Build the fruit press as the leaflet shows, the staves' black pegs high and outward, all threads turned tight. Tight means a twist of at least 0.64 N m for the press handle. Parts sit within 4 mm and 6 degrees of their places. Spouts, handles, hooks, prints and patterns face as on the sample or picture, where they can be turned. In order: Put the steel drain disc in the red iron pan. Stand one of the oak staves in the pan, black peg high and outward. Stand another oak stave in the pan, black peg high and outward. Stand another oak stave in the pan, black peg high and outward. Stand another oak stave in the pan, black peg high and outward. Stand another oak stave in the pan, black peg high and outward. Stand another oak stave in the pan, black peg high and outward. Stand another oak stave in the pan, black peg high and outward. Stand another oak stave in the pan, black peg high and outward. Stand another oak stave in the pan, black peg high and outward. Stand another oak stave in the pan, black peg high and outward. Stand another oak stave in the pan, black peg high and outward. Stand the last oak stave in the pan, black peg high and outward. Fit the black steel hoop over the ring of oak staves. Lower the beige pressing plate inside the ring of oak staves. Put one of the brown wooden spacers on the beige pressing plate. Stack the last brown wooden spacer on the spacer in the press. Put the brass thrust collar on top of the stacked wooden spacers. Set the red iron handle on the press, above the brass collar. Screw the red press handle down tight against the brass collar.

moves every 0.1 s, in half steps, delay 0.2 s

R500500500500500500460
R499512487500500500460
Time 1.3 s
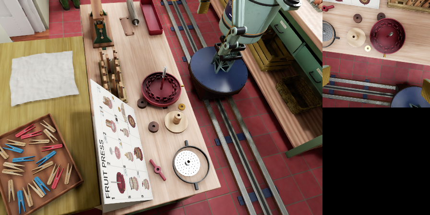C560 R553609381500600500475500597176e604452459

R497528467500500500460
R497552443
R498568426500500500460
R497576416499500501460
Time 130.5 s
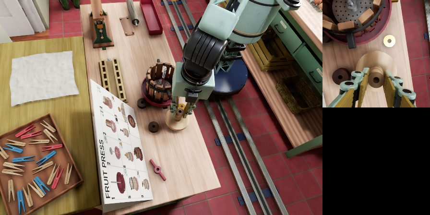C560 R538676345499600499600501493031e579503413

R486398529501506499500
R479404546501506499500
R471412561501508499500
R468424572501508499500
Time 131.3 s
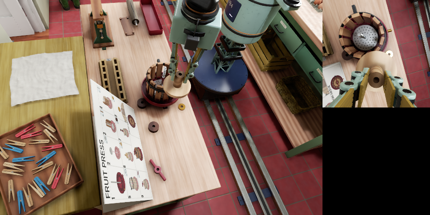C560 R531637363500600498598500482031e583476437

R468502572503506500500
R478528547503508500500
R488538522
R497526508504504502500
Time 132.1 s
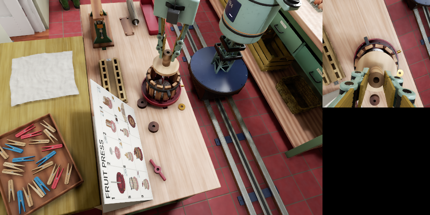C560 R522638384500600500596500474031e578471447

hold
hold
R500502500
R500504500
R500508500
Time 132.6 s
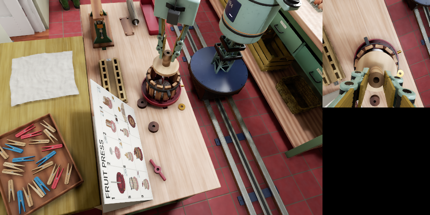C560 R522638384500600500596500474031e578471447

R500508500
R500510500
R500510500
R500510500
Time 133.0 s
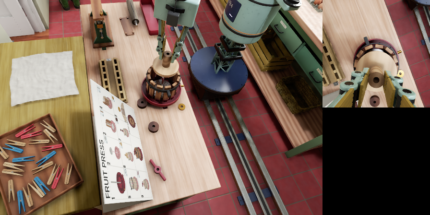C560 R522640384500600500596500474031e577472447

hold
hold
hold
hold
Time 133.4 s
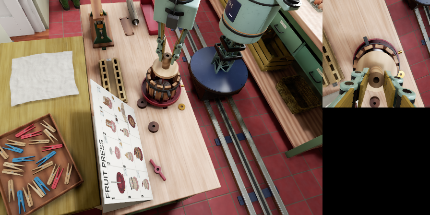C560 R522642384500600500596500474031e576473446

R500522500
R500546500
R499566499
R500566500
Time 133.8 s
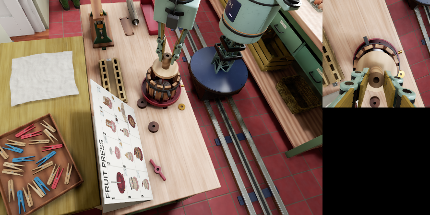C560 R522643384500600500596500474031e576473445

R499566501
R500566503
R500564500
R501560499
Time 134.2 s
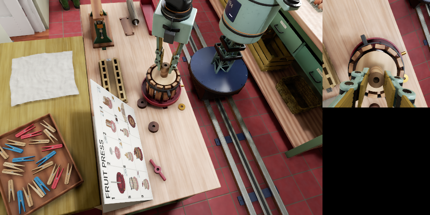C560 R521657384500600501596500474031e571481440

R501544501
R501530501
R500514500
R499508499
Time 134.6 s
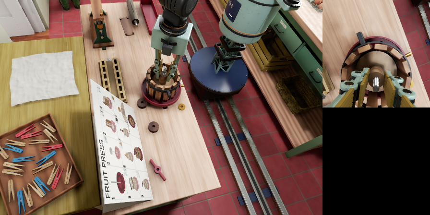C560 R522669384500600500596500474031e567489435

hold
hold
hold
R501500501500500500515
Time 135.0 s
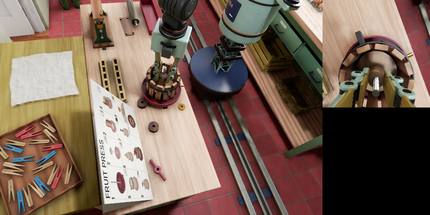C560 R521672384500600500596500474031e566490434

hold
R500500500
hold
hold
hold
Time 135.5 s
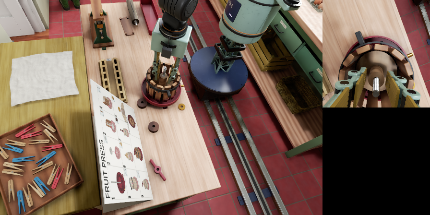C560 R521672384500600500596500474046e566490434

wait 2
R500474500500502500500
R497446497500504500522
R485426487500506500500
R469432472500508500500
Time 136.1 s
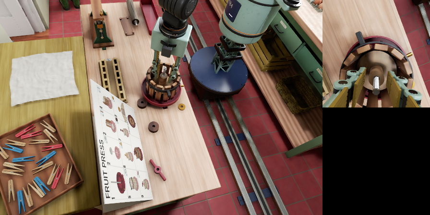C560 R521669384500600500596500473046e567489435

R448458455501512499500
R436480442501512499500
R428506436500512500500
R432520437499512501500
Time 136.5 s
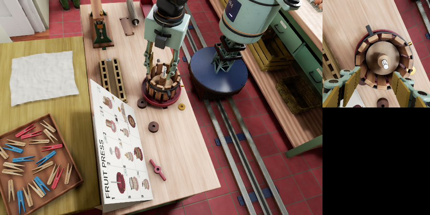C560 R514656377500600500594500466068e568485438

R442542448499510501500
R454566458499508501500
R473586476497506503500
R491592490
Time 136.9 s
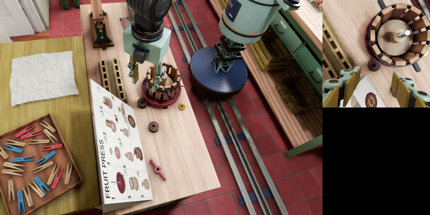C560 R501662365501600502591500459068e561498431

R499586499
R500570500
R501548501
R501530501
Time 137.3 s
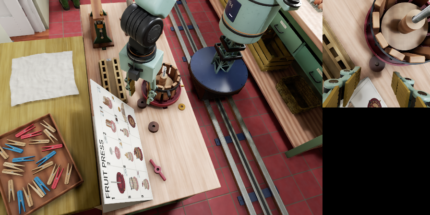C560 R498679363501600501590500457068e555511425

R500514500
hold
hold
R500500500
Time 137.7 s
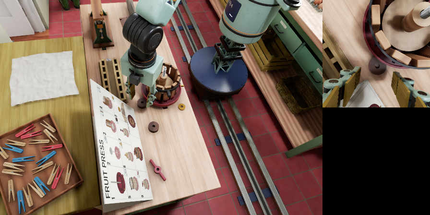C560 R499685363500600500590500457068e553515423

hold
hold
R500472500
R500442500
R500410500
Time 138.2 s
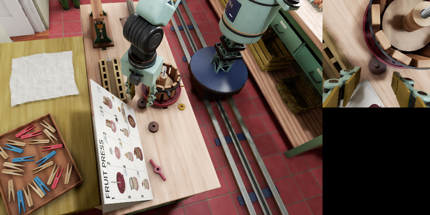C560 R499685363500600500590500457068e553515423

R500404500501498499500
R500426500501482499500
R501460501501462499500
R500490500501442499500
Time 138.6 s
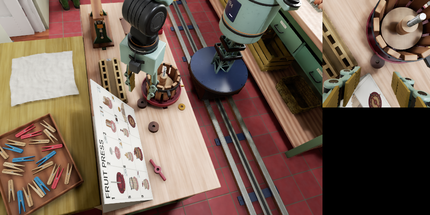C560 R499667363499600500591500459068e557505428

R500496500501428499500
R500494500500424500500
R500496500500424500500
R501496501500424500500
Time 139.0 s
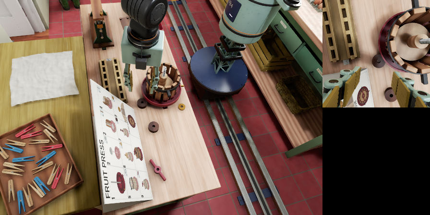C560 R499663363500600500600500502068e559502429

R501496501500422500500
R501496501500422500500
R500496503500424500500
R500500503501424499500
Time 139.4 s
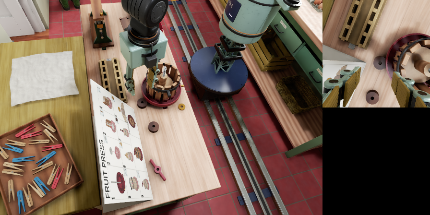C560 R499663363500600500584501555068e559501430

R501502501501424499500
R501504501500424500500
R501504501500424500500
R500504503500424500500
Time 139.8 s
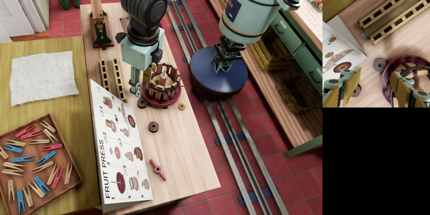C560 R499663364500600500542500591068e559501430

R500506500500422500500
R501506501500424500500
R501506501500424500500
R501506501500424500500
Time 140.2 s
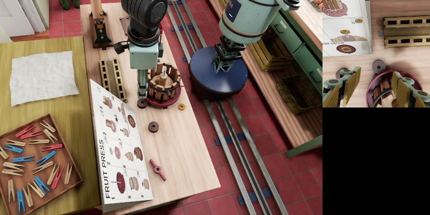C560 R499664364500600500486500599068e559501430

R500512503500428500500
R504548507500454500500
R506588513500482500500
R507614510
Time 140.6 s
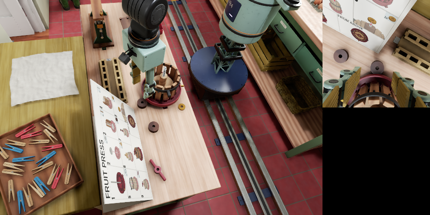C560 R499666364500600500438500579068e558502429

R503610506
R501592501
R500572503
R500544500
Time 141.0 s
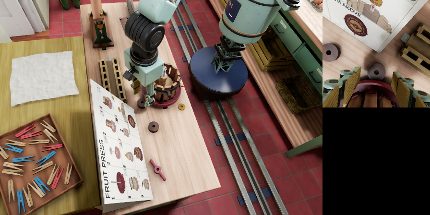C560 R500688366501600501436500577068e553514425

R500526500499500501465
R500512500
R500506500
R500502500
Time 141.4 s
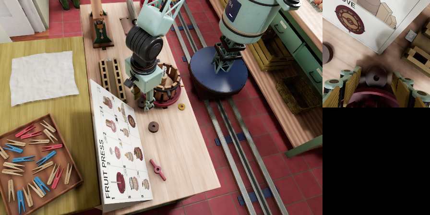C560 R500697366500600500436500577062e551521422

hold
hold
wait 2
R494498497
R489496491
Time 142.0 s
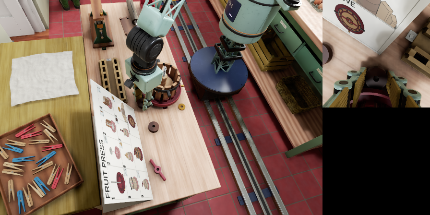C560 R500697366500600500436500577044e551521422

R488496489
R489498491
R492492494
R497484497
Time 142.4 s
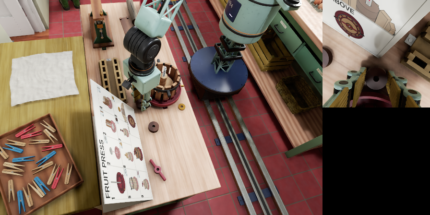C560 R498697365501600500436500577044e550522421

R499464499
R500442500
R500418500
R500404500
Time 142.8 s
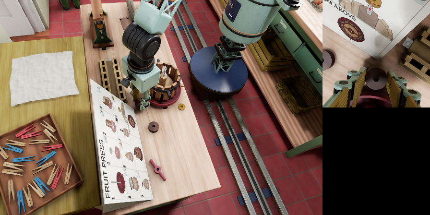C560 R498692364500600500436500577044e551520422

R503396503
R508396506
R519402515
R530408524
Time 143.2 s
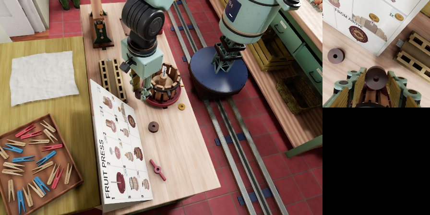C560 R498671364499600499436500577044e556507427

R544420536
R556434547
R568450554
R572462559
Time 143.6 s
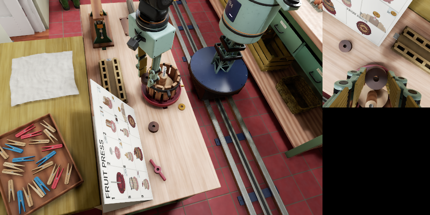C560 R505653370499600499436500577044e563491435

R565480551
R550498541
R530512524
R515516511
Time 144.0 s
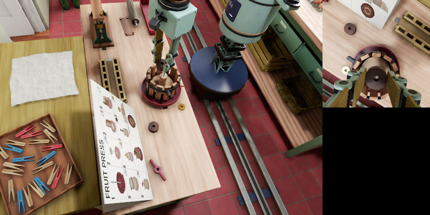C560 R519646382499600498436500577044e573477443

R504514502
R500510500
hold
hold
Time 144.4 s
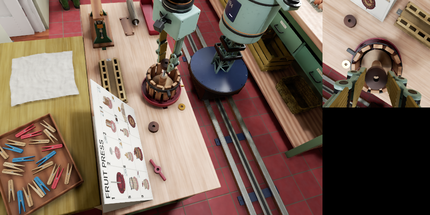C560 R522649384500600500436500577044e574477443

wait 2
R499504499
R499508499
R500512500
R500512500
